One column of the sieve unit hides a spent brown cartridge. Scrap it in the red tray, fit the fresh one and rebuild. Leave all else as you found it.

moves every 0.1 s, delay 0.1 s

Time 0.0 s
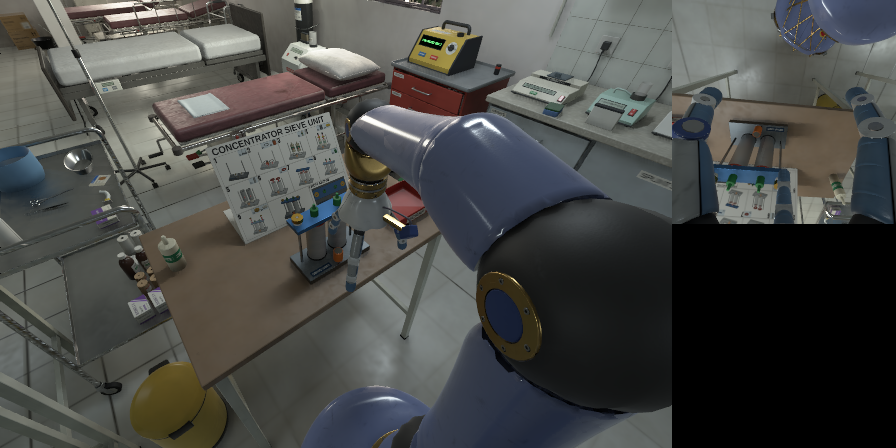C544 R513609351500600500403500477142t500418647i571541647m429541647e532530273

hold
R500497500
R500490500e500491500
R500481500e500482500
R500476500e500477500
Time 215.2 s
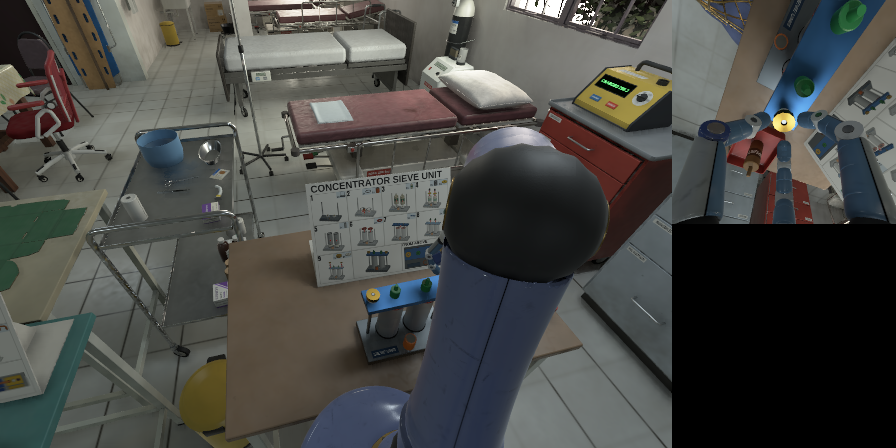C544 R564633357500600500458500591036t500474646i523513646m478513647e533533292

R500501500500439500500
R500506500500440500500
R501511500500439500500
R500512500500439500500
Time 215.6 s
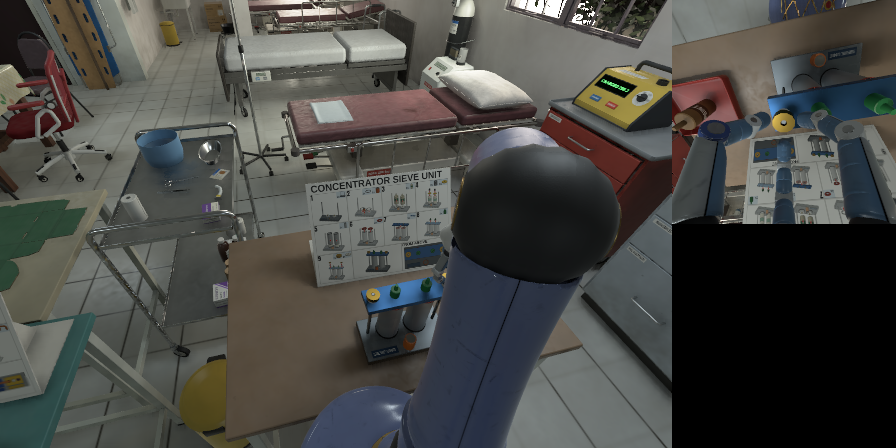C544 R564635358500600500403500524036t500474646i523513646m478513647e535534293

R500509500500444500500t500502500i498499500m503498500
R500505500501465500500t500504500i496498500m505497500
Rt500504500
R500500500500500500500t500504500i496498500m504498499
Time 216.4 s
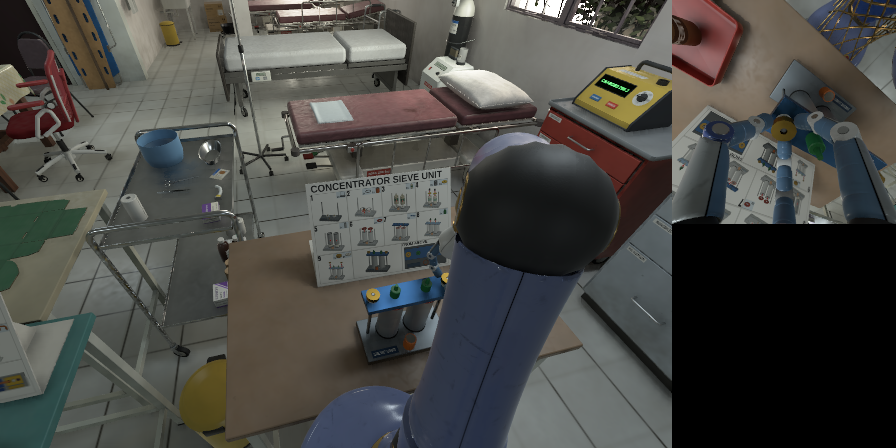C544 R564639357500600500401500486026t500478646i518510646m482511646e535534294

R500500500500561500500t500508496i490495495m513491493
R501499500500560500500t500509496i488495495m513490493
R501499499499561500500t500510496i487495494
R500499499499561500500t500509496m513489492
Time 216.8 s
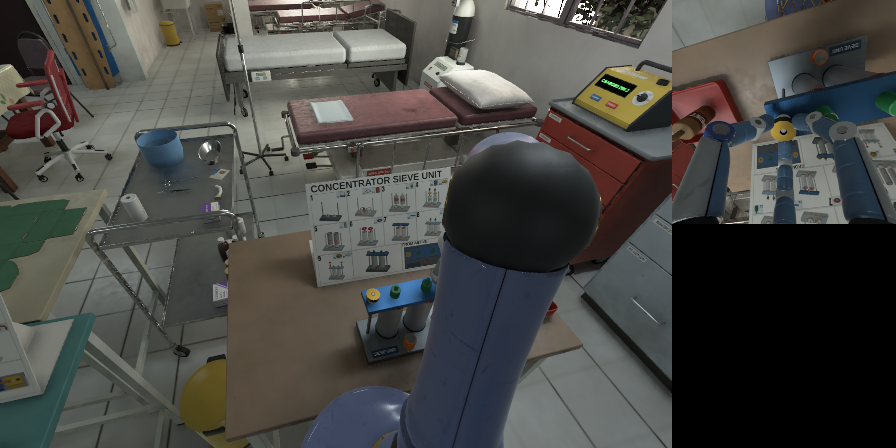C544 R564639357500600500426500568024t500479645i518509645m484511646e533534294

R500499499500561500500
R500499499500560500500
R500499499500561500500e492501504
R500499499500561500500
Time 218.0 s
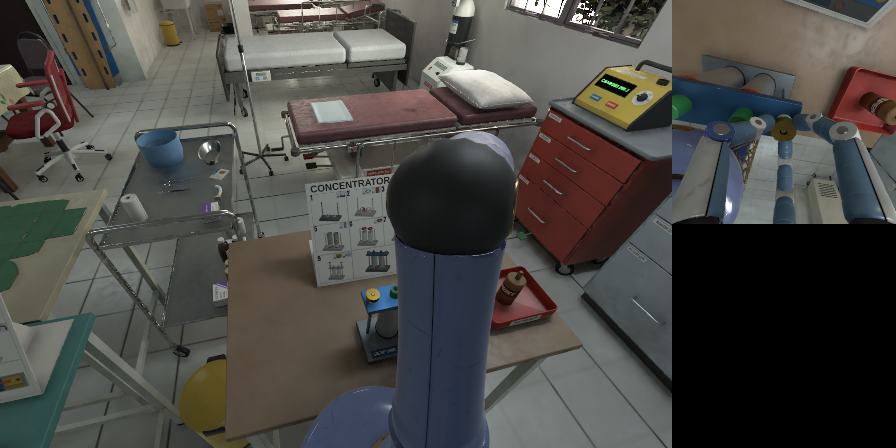C544 R564639357500600500596500471024t500480645i517510645m484511646e522537300

R499500500500556500500t500507497i490497496m509491495
R499500500500535500500t500502499i497498499m504497498
Rt500499500i501499500m500501500
R500499500500500500500t500499500i501500500m499501500
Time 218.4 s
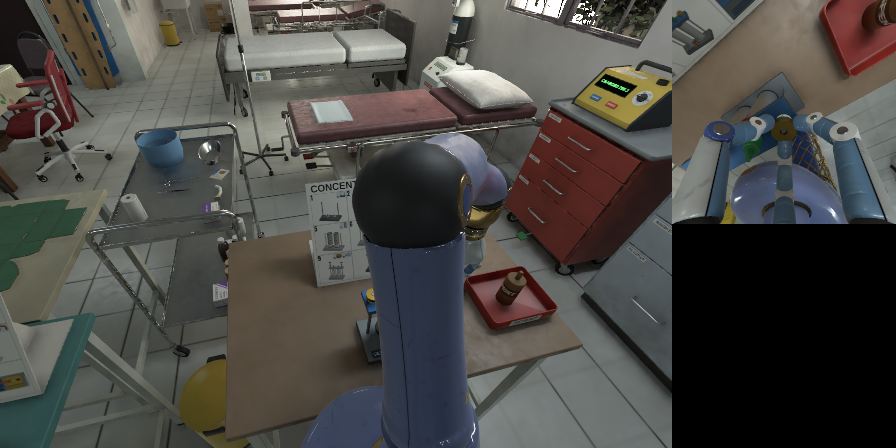C544 R564639357500600500560500420025t500479645i518510646m483512646e517539303

R500499500500493500500t500498500i501501500m498500500
R500496500500473500500t500498500i502501500m498500500
R500492500500452500500t500498500
R500488500500441500500t500499500i501500499
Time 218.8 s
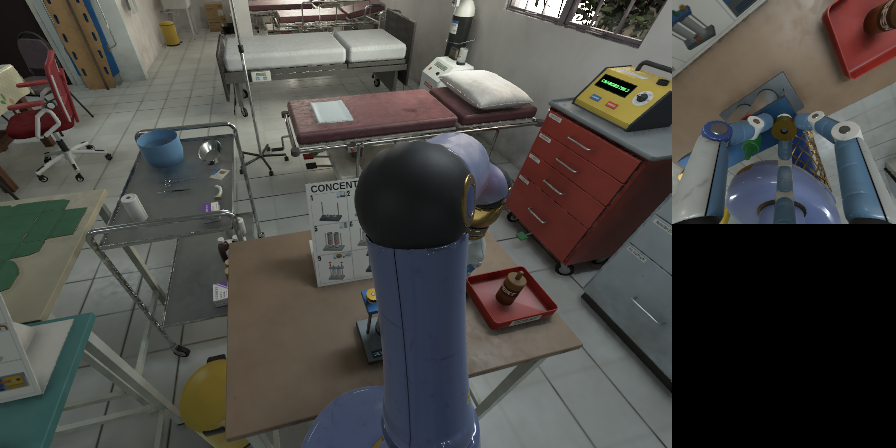C544 R564638357500600500579500438030t500477646i520511646m481512646e520537300

R500488500500439500500i501501500m498501500
R500492500500439500500t500499500m497501500
R500497500500440500500t500498501i502502501
R500499500500440500500
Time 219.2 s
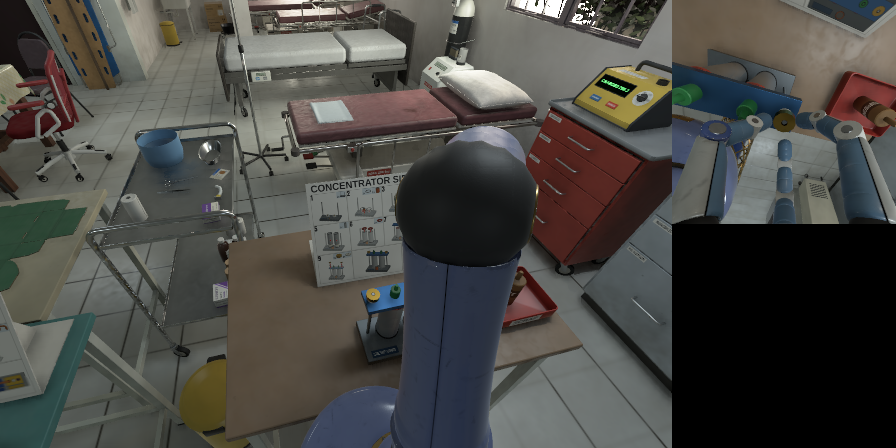C544 R564634358500600500597500523033t500475646i521512646m479513646e527535295

R500500500500440501500m499500500
R500500500500439501500
R500500500500439500500
R500500500500439500500
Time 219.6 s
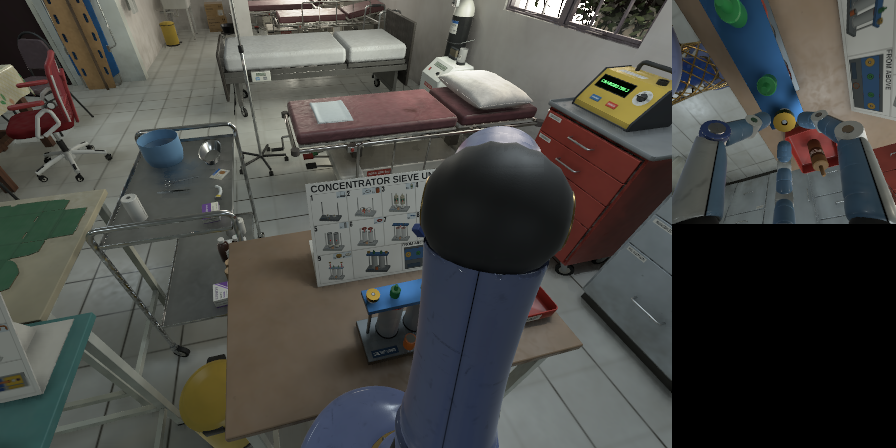C544 R564634357500600500543500590036t500474647i523513646m478513646e530534293

R500500500500440500500
R500499500500440501500
R500499500500439500500
R500500500500439500500
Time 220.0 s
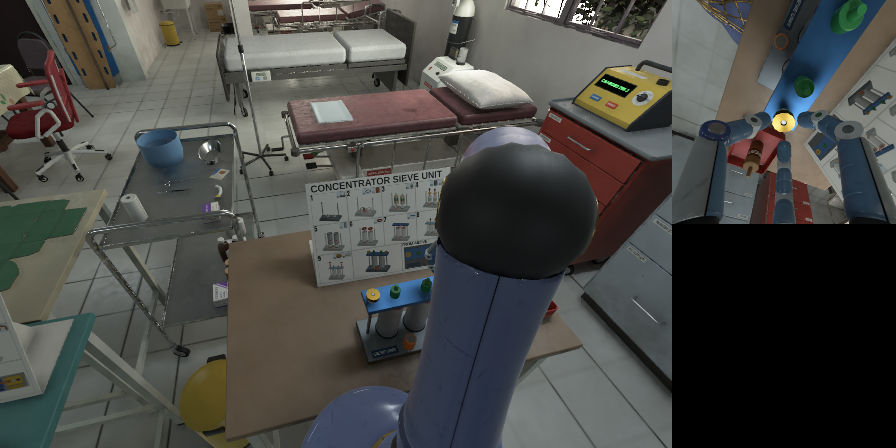C544 R564634357500600500457500590036t500474647i523513646m478513646e532534292

R500501500500440500500
R500506500500439500500
R500510500500439500500
R500512500500439500500
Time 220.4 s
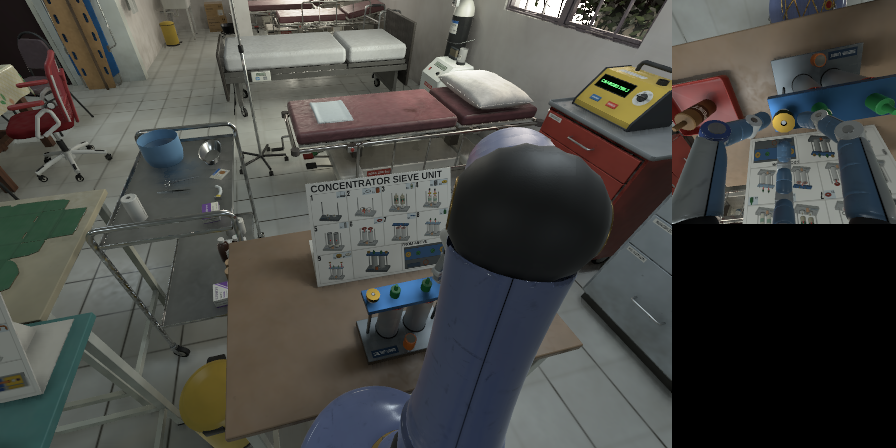C544 R564635358500600500403500523036t500474647i523513646m478513646e534534293

R501509500500444501500t500503500i498499500m502499500e500501505
R501505500500466500500t500505500i496498500m504498500
Rt500505500m504498500
R499500499500500500500t500504500i496497500m504497500
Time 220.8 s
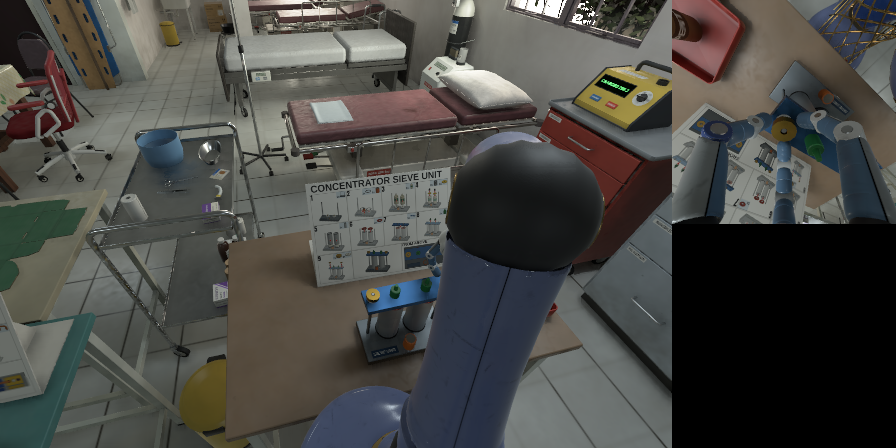C544 R564639357500600499408500461030t500478647i520512647m480512646e534534294

R500500499500502500500t500502499i497498499m502498499
R500500500500502500500t500506497i493496496m507496496
Rt500510495i489494494m512493494
Rt500508496i491495495m510494495
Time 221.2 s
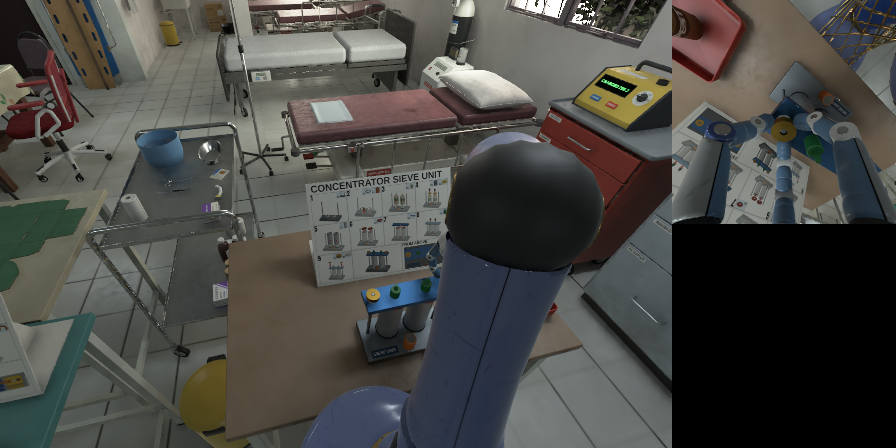C544 R564639357500600499407500462026t500479646i518510646m482511646e534534294

Rt500507497i492496496m509495496
hold
Rm508494496
hold
R500498500
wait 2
R500499500500525500500
R500499500500550500500
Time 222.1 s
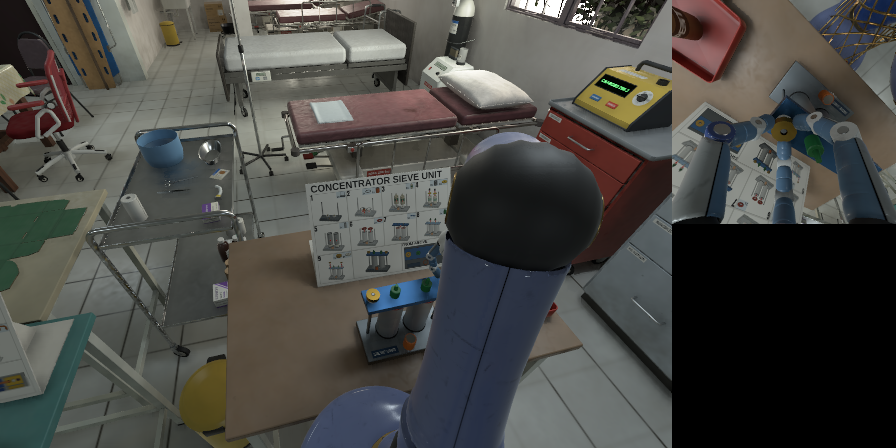C544 R564639357500600500403500475026t500479646i518510646m482511646e534534294

R500499500500560500500t500508497i491495496m509494495
R500499500500560500500t500509496i489495495m511493494
R500499500500561500500t500510496i488494495m512492494
R500499500500561500500t500511496i487494494m512491494
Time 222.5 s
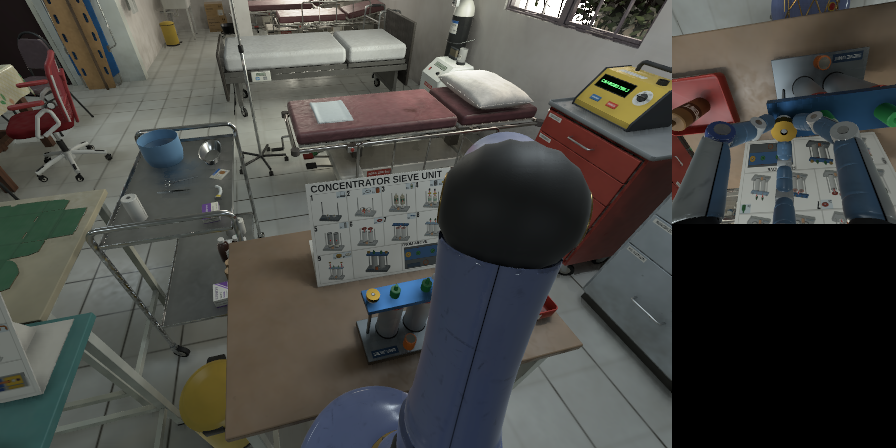C544 R564639357500600500419500559025t500480646i518510646m483511646e532535295

R500499500500561500500
R500499500500560500500
R500499500500561500500e491501503
R500499500500561500500
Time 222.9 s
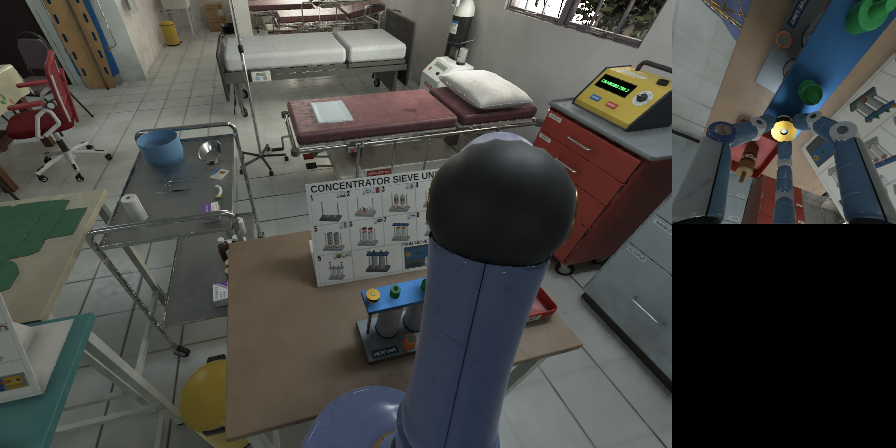C544 R564639358500600501495499600025t500480646i518509646m483511646e530535296

R500499500499561500500
R500499500499561500500
R500499500500561500500
R500499500500561500500e487503505
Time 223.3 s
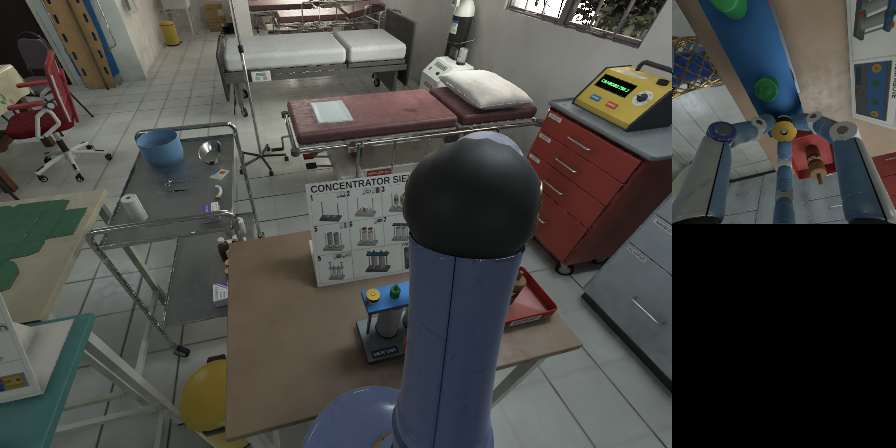C544 R564639357500600500575500566025t500480646i518509646m483511646e526536298

R500499500500560500500i486495494m511490493
R500499500500561499500
R500499499500561499500
R500499499500560500500e480508511
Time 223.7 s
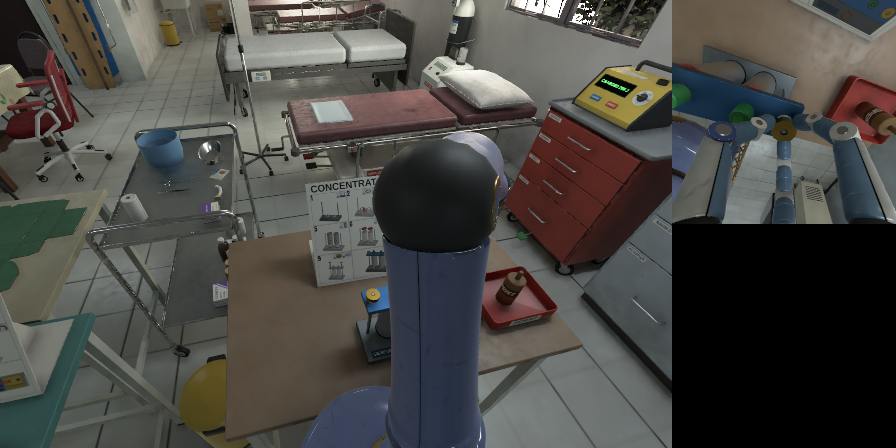C544 R564639357500600500598500483025t500480646i518510646m482510646e519538301

R500499500500561500500
R500499500499556500500t500508496i490496495m509493495
R500499500499534500500t500503499i497498499m503498499
Rt500499500i501500500m500501500
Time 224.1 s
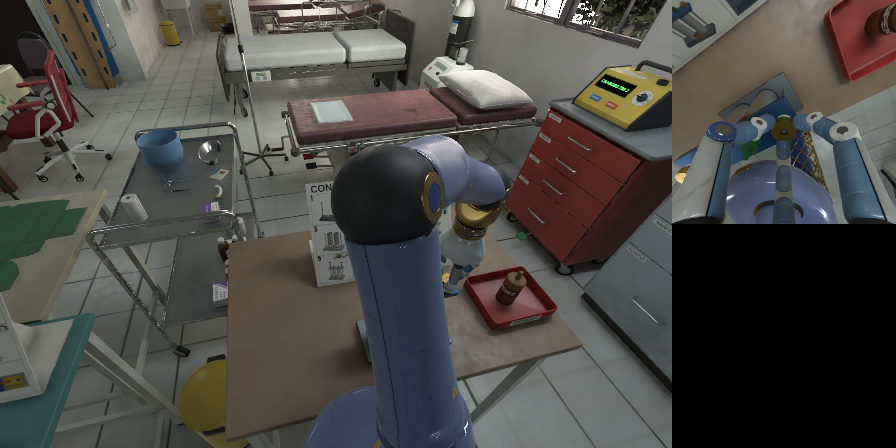C544 R564639357500600500561500421025t500480646i518510646m482510646e512542306

R500499499500500500500i501501500m499500500
R500499499500494500500t500498500i501501500m499500500
R500496500500474500500t500498500i501501500m498501500
R500492500500452500500t500497500i502501500m498502500
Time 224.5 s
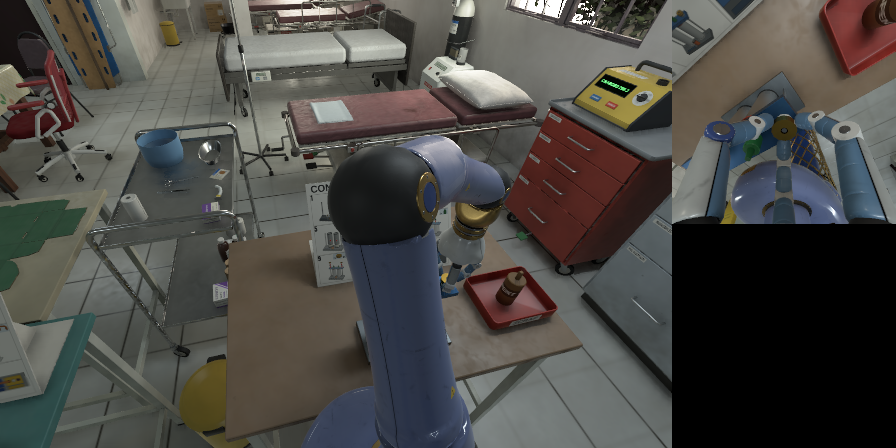C544 R564638357500600499572500431030t500477647i520511646m480511646e513541304

R500489500501441500500m498501500
R500488500501439500500t500498500i501501500
R500492500500440500500i501501500m499501500
R500497500500440500500t500499500i501501500m499501500
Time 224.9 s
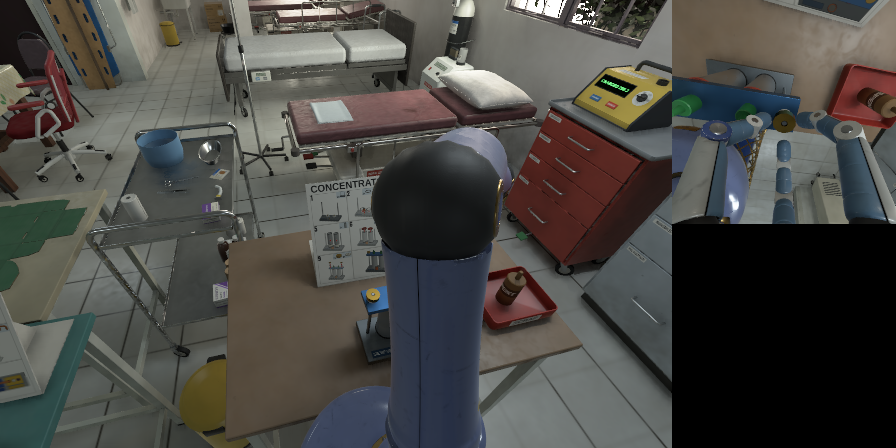C544 R564634358501600500599499511034t500474647i522512646m478512646e522536297

R500499500500439500500
R500499499500440500500
R500500500500439501500
R500500500500440501500
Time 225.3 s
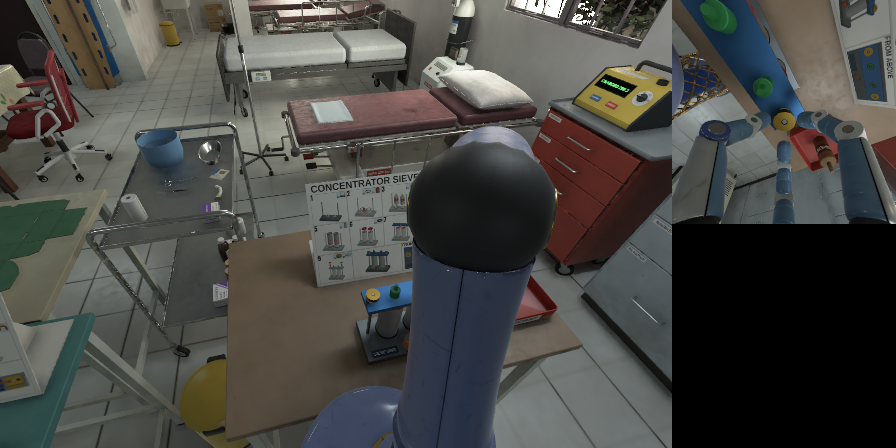C544 R564634358500600500553500585036t500474647i523513646m478513646e528534294

R501500500500440500500
R500500500500439500500
R500500500500439500500
R500500500500439500500
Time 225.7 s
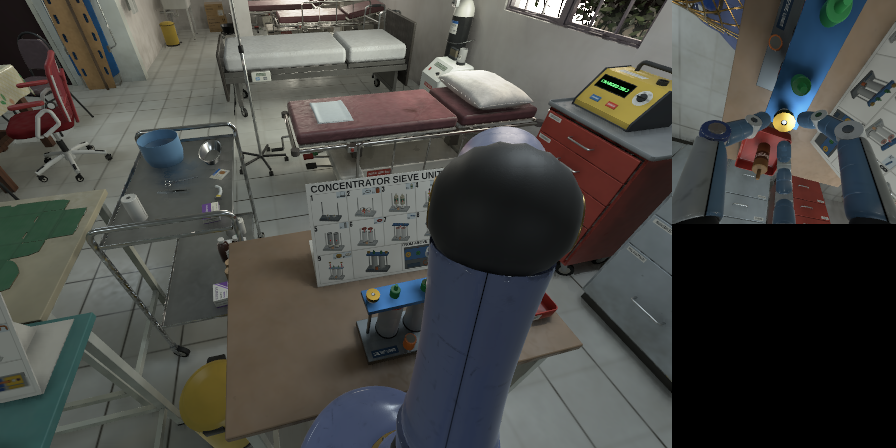C544 R564634357500600500467500595036t500474647i523513646m478513646e531534293

R500499500500440500500
R500500500500440500500
R500505500500439500500e501501503
R500511500500439500500e500502505
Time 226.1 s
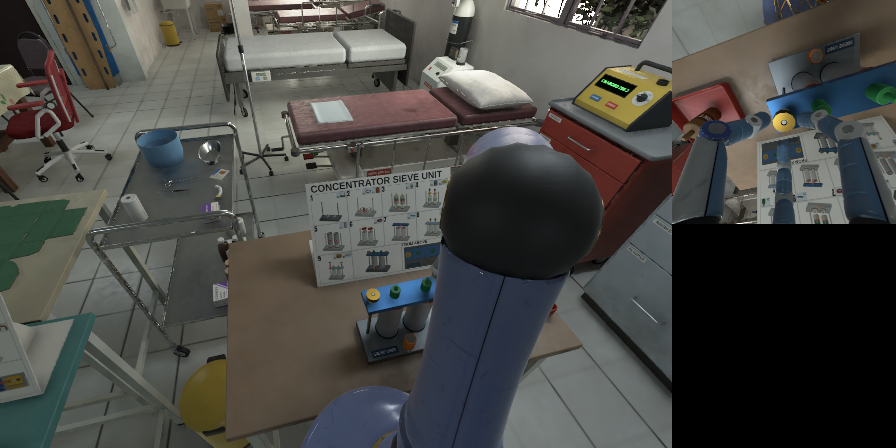C544 R564635357500600500406500534036t500474647i523513646m478513646e532534293

R500512500500439500500e502502505
R500510500500443500500t500503500i498499500m501499500
R500505500501465500500t500505500i496498500m503498500
Rt500505500i496498500
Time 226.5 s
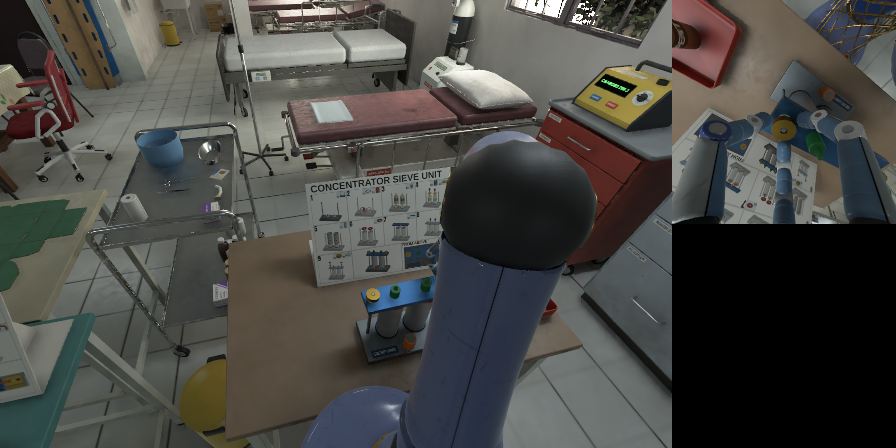C544 R564639357500600500408500461032t500477647i521512646m479512646e533534294

R500499500500500500500t500504500i496498500m503498500
R500500500500507500500t500501500i497498500m503498501
R500500500500527500500t500503499i497499499m502499499
R500500500500548500500t500507497i492496496m507496496
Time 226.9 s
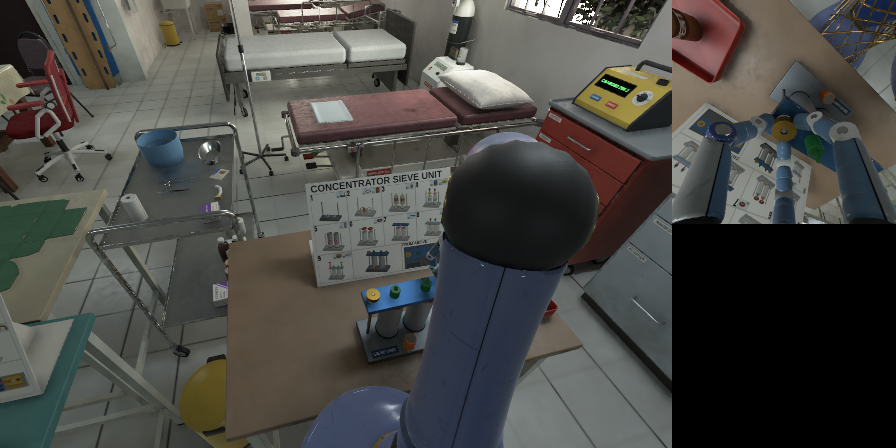C544 R564639357500600500403500476027t500478647i519510647m481511647e533534294

R500500500500559500500t500512495i486493493m512492493
R500500500500561500500t500512494i486493492m513491493
R500499500500561500500i486493493
R500499500500560500500t500511495e492501504
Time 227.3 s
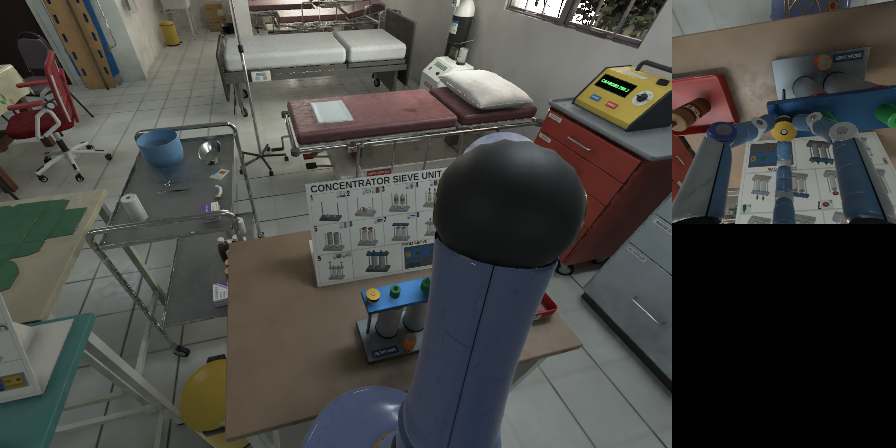C544 R564639357500600500419500559024t500480646i517510646m482510646e531535295

R500499500500561500500
R500499500500561500500
R500499500500560500500
R500499500500560500500
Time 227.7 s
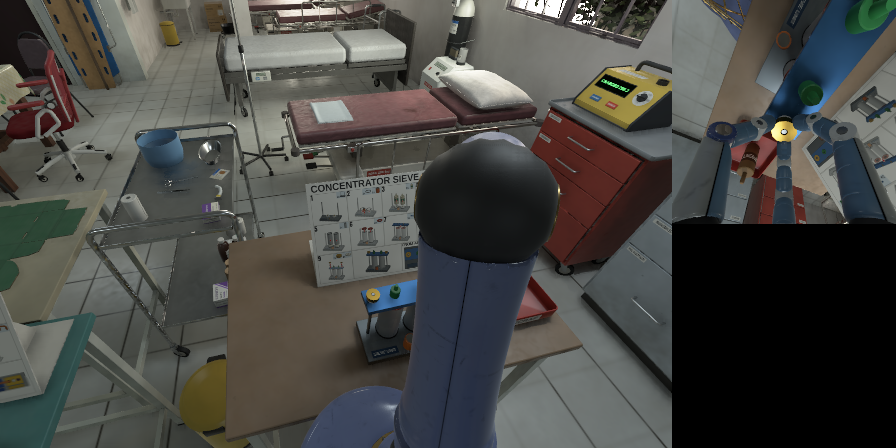C544 R564639357500600500496500600024t500480646i517510646m482510646e528535297

R500499500500561500500e489503506
R500499500500561500500
R500499500500560500500
R500500500500561500500
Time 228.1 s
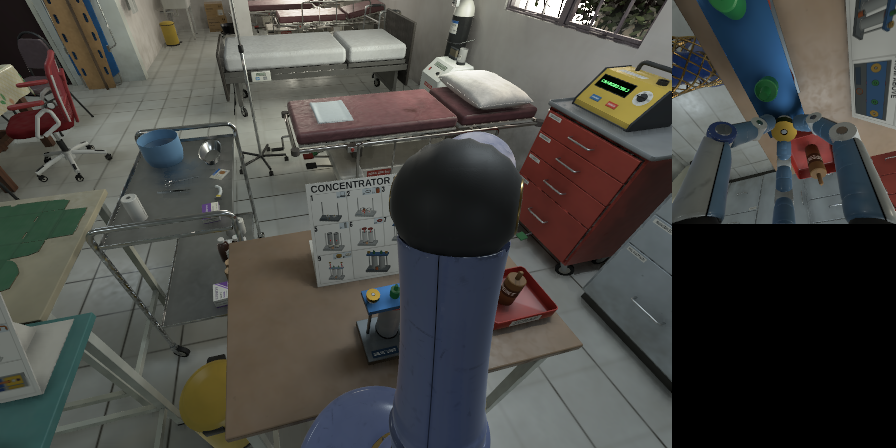C544 R564639357500600500575500566024t500480646i517510646m482510646e523536299

R500500500500561500500e482507510
R500499500500561500500
R500499499500560500500
R500500499500560500500
